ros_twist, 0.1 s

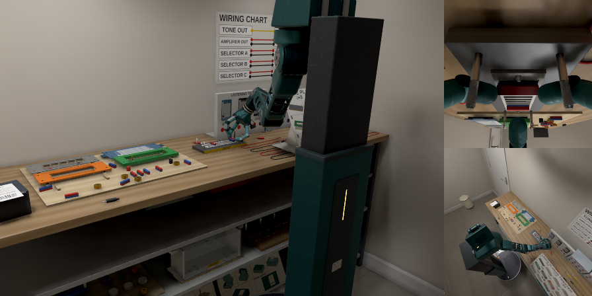R 577 -128 39, -2 64 -77, -88 36 32, 38, tips 0 -31 137, 26 15 136, -18 10 132. Base. Camera -773 889 503, 78 -56 -29, -58 -82 2

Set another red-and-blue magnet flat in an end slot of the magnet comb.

twist: {linear: {x: 0.000, y: 0.004, z: -0.001}, angular: {x: -0.59, y: -0.05, z: 0.00}}
gripper: {position: 0.023}
thumb: {thumb_x: 0.000, thumb_y: 0.000, thumb_z: 0.000}
index: {index_x: 0.000, index_y: 0.000, index_z: 0.000}
middle: {middle_x: 0.000, middle_y: 0.000, middle_z: 0.000}
cmd_vel: {linear: {x: 0.000, y: 0.000}, angular: {z: 0.00}}
